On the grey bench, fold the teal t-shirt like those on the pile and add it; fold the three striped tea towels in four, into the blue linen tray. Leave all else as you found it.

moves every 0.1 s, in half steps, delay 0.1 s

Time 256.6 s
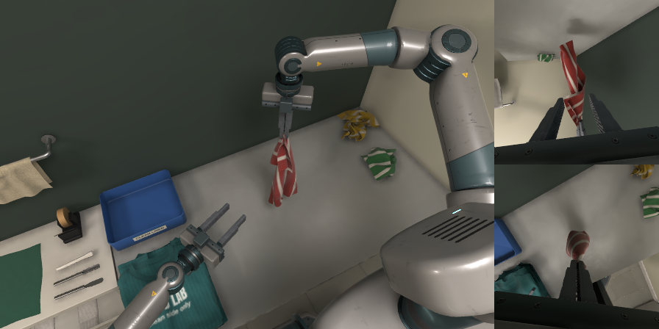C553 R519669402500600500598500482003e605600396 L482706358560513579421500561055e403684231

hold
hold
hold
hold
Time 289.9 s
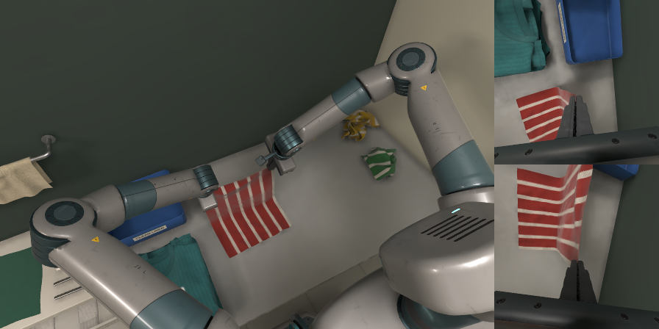C553 R510720411484592535461461584001e593611400 L450727383483592535461461583002e411624303

R481544544507500503500e481548509 L480544543507500503500
R481544542507500503500e481544507 L481542542507502503500
R484538534507500503500 L483536536
R489530528 L489528528505500503500
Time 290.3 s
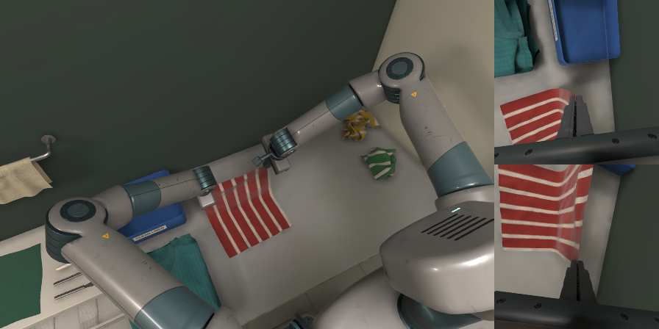C553 R507727419483591538462458582001e591619401 L447734391482591538462458582002e412630307

R494516517 L492516516504500502500
hold
hold
hold
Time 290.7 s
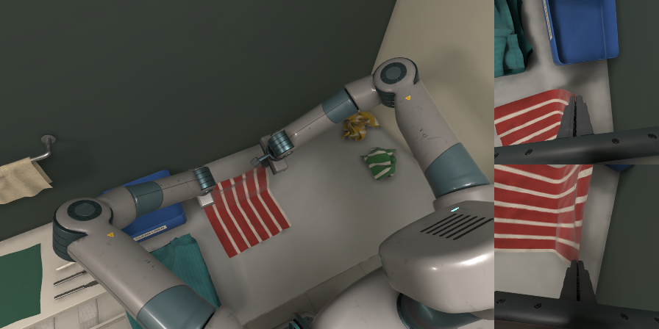C553 R506731422482590540462457582001e589623402 L445737394481590540462456581002e413634309

hold
L503498499
hold
R502498501 L504498500
hold
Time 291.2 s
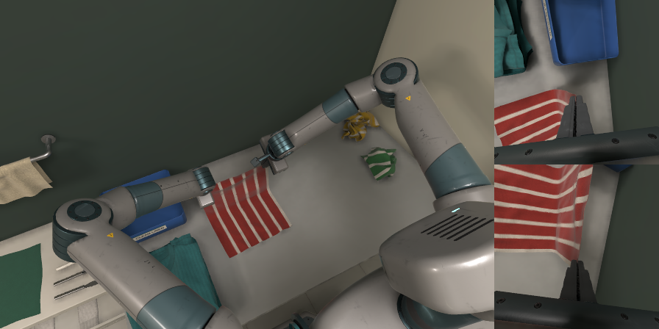C553 R506731422482590540462457582001e589623402 L445737394481590540462456581002e413634309

hold
hold
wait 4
R508500488 L507498490
R512502479502500501500e513520506 L514498480502500501500
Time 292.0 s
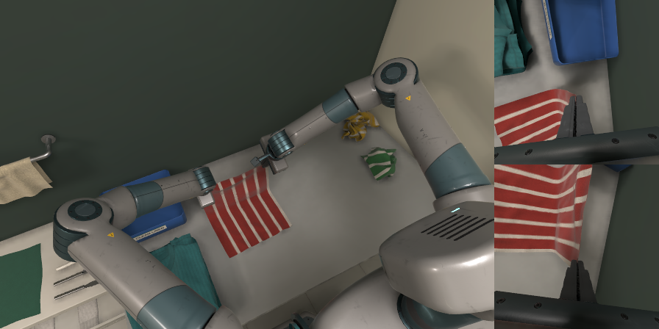C553 R506731422482590540462457582001e589623402 L446737394481590540462456581002e413634309

R520506463503500504500e520534509 L521502464504500502500
R525510452505500504500e522538510 L528506454
R528514445505500504500 L531510448504500502500
R528516445505500503500 L533512447504500502500
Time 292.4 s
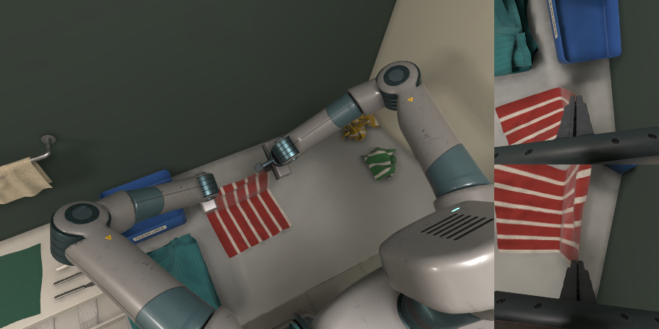C553 R508732417481589541463455581001e592626403 L449738389481589541463455581002e412634307

R528522445504500502500 L532516446504500502500
R527528446504500502500 L530520450504500502500
R528532449504500502500 L526524453504500502500
R529536452 L527528455
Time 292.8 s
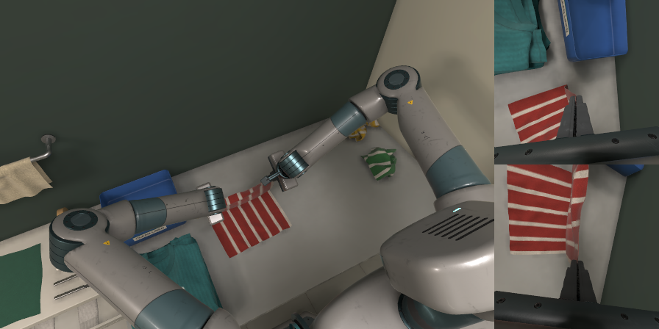C553 R513736408480588543463452580001e594630404 L454741381480588543463453580002e411638305

R528538454e493534501 L527530457504500502500e497530501
R526538453502500501500 L527532457
R526542455504500502500 L526534459
R525542456 L523536460502500501500
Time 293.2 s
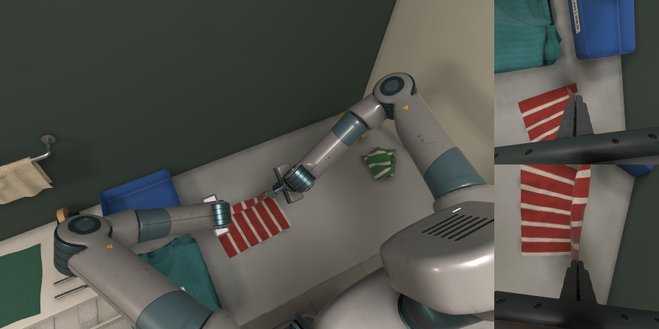C553 R517742401479587544463451579001e594635404 L457746374479587544463451579002e410643305

R525546456 L522538462
R524546458502500501500 L522538462502500501500
R522548457 L522538462
R521546459e490548498 L524540463502500501500e503554495
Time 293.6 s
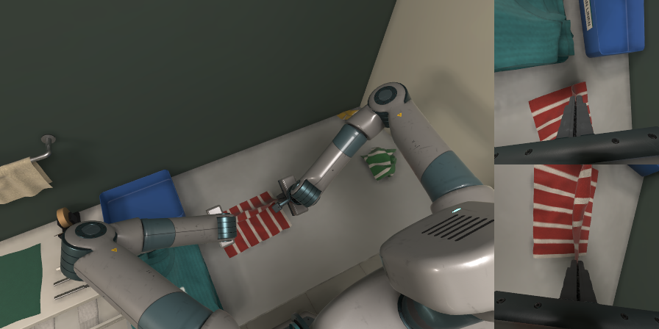C553 R521749394479587545464450579001e593643404 L461753368479587545463451579002e410649305

R520548461e489548495 L523542464e501566487
R522550462 L521544464e502566486
R521552464e503568493 L518544466
R520554467e517580492 L518546466
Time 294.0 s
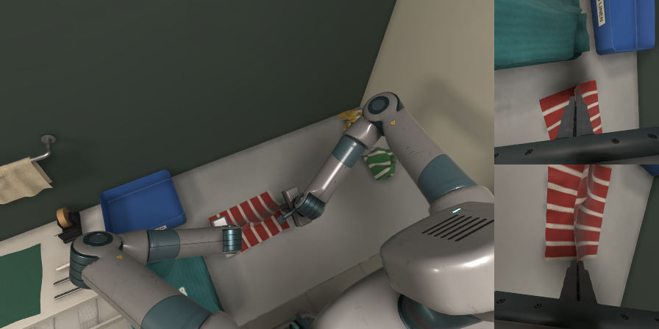C553 R524758388479587545464450579001e591651404 L464760362479587545463450579002e411659303

R518556471e516580490 L518548471
R516558475 L517550473
R513560477 L516552475
R512560479 L514550475
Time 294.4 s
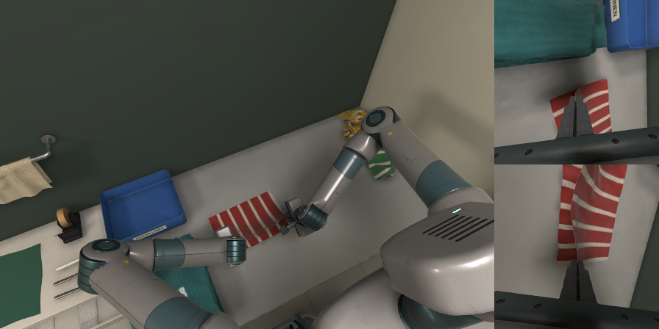C553 R526767383479587545464450579001e593663402 L467768358479587545463450579002e412666302

R508552484 L512544479
R506540487 L509534485
R503524493 L507520490
hold
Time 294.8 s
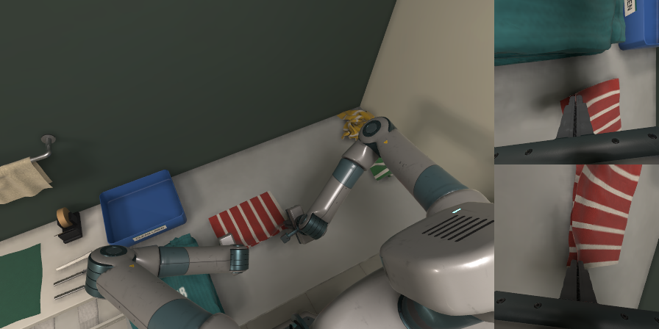C553 R527775381479587545464450579001e593671400 L468775355479587545463450579002e413673301

R504502497 L501502498
L501500498
hold
hold
hold
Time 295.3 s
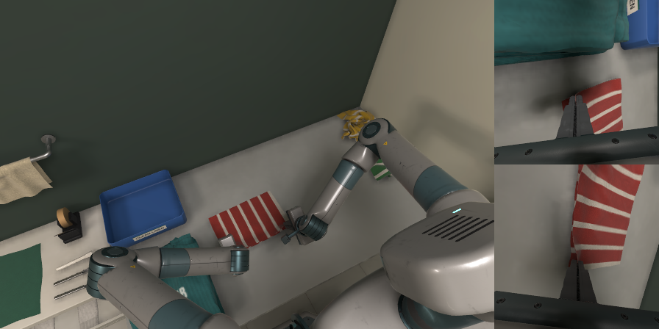C553 R528776381479587545464450579001e593672400 L468776355479587545463450579002e414674301

R501498498500500500518 L501498498500500500518
hold
hold
hold
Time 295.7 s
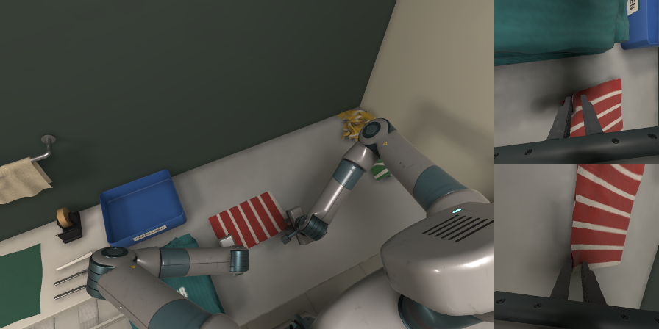C553 R528776381479587545464450579019e593672400 L468776354479587545463450579020e413674301

R503498499502500501510 L503498499500500500510
L504496497
R504494495 L504492495
R506488492500500500500 L506486492
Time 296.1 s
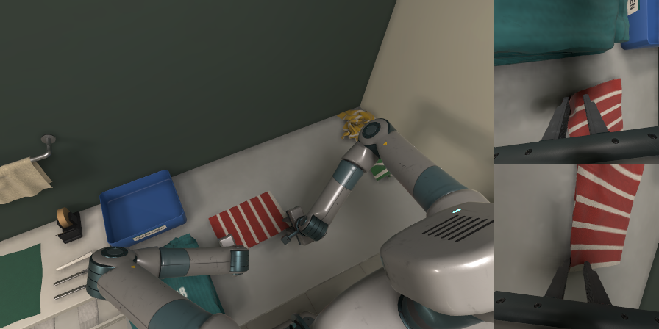C553 R528776381478586546464450578029e593673400 L469776354479587545463450579030e413674301

R507480486500500500503 L507480486500500500503
R508472482496500498500 L508472482498500499500
R509462480495500497503e498468508 L509464480495500497503e494472504
R513448477487500494500e500448513 L512450475489500495500e490454507
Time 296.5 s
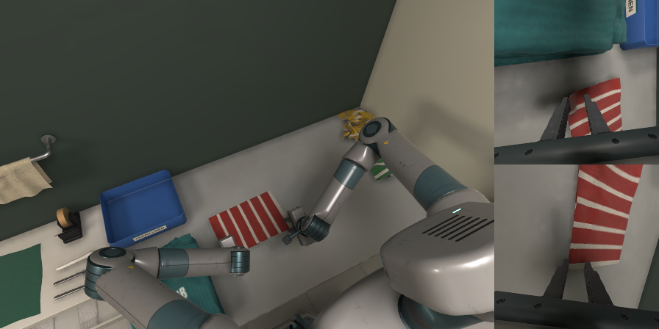C553 R529773379479587545463450579035e594672400 L469773352479587545463451579036e413673300

R514436475484498492500 L514440471486498493500
R511442481482488492500 L515444472485490491500
R503454493484478492503 L518456480488480488503
R495468511487468494500e538444513 L521470488492470489500
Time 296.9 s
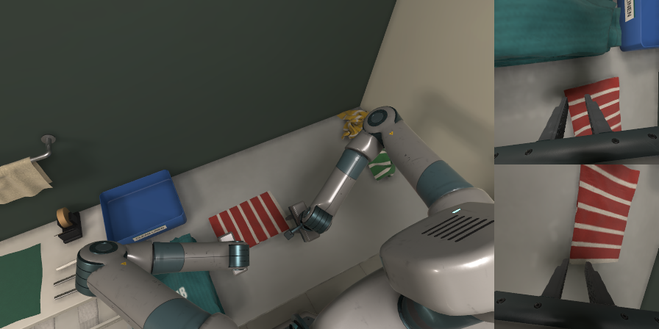C553 R530764375481591537459458581038e595663402 L471764348482591538459458581039e411666301

R488476525489464495500e546458510 L527478495494466489500
R482482538489462495500e547462509 L535482501496464489500
R480484548489460495500e543462507 L540482505496464489500
R476484555489460495500 L547484509496464489500
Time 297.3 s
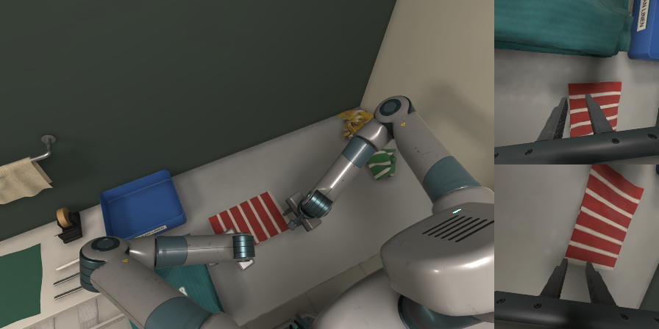C553 R528761379478594527443465574038e601655404 L476760348482593531442464573039e412666303

R474484561488460497504e522454504 L550486512496464489504
R471486566490460498500e521462503 L555488515498464490500
R470488568490460498504e517478501 L559488516498464490500
R470490568490460498500e506482501 L560490517498464490500
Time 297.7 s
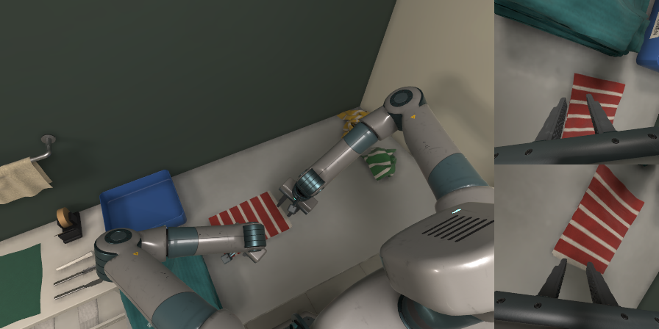C553 R524759389476596516426471561044e605648405 L483758350481595526427469561043e417669310

R470492563489460495500 L561492520496464489500
R472492560489460495500 L561494520497464488500
R473492554491460496500 L559496521497464488503
R477494544491460496500 L555498519499462488500e542522533
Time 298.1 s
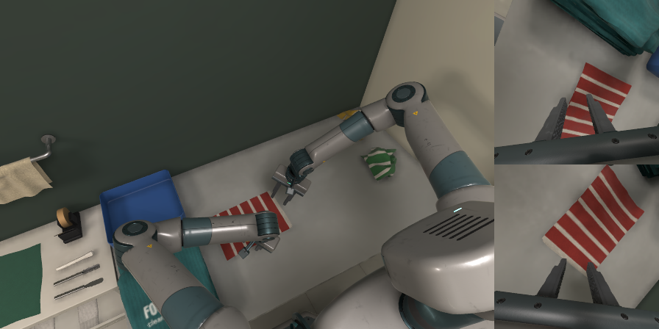C553 R519758400476597504414477545044e605644405 L493757353483596520414475545043e425673317

R482496538493460497500 L554498521500462491500
R485498533494460495500 L553500523502462492500
R486500529496460494500 L554502527503462493500
R488504525496460494500 L551502533505462494500
